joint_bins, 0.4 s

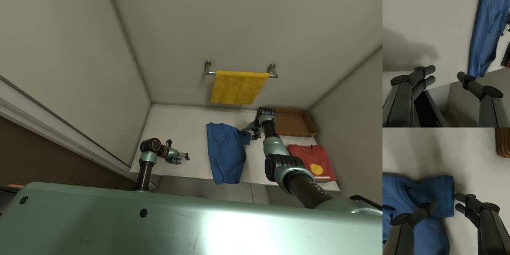R joints 33 11 48 8 -82 97, 574 -349 36, 0 -2 -100, -25 -97 2, 33, tips 0 -26 145, 12 25 146, -12 25 146. L joints -13 -7 107 28 -90 96, 361 73 72, 7 -57 -82, 10 -81 58, 41, tips 0 29 145, 12 -28 147, -12 -29 146. Torso joints 842. Base. Head 5 57. Camera 123 5 790, 54 5 -84, 9 -100 0

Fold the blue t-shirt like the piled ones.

132 127 112 127 140 127 68 128 128 128 128 128 128 128 128 128 128 128 128 128 128 128 82 128 128 128 128 128 128 128 128 128 128 128 128 128 128 128
